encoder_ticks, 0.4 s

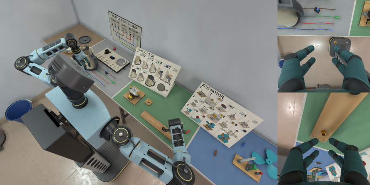R joints 90 86 -118 118 53 -69 14, 393 -445 60, 18 -31 -93, 87 50 0, 25, tips 19 -20 131, 19 20 131, -19 20 131, -19 -21 131. L joints 96 111 -78 133 -78 100 -65, 293 400 271, 7 -5 -100, 2 -100 5, 46, tips 19 31 131, 19 -31 131, -19 -31 131, -19 31 131. Torso joints 685. Base. Camera -11 -386 1020, 43 35 -83, 66 -76 2
3068,3029,704,3386,2653,1267,2204,25,19,-20,131,19,20,131,-19,20,131,-19,-21,131,3144,3313,1158,3565,1159,3181,1303,46,19,31,131,19,-31,131,-19,-31,131,-19,31,131,685,0,0,2048

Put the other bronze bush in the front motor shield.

3045,3011,692,3366,2639,1301,2222,25,19,-21,131,19,21,131,-19,20,131,-19,-21,131,3143,3313,1158,3565,1159,3181,1303,46,19,31,131,19,-31,131,-19,-31,131,-19,31,131,685,0,0,2048
